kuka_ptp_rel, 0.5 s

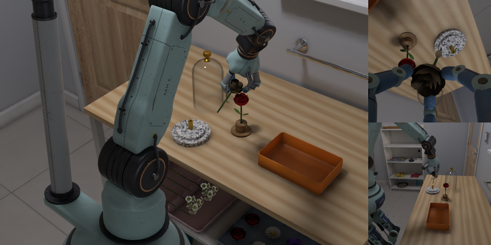R joints -1 16 106 30 47 -132, 479 100 248, 11 37 -92, -40 87 30, 42, tips 0 -34 146, 23 13 146, -22 13 146. Torso joints 278. Base. Camera -596 -704 1134, 58 55 -61, 66 -75 -5

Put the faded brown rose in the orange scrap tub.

PTP_REL {A1 8.35, A2 3.98, A3 -4.02, A4 4.73, A5 7.10, A6 9.66}
GRIP(27.1)
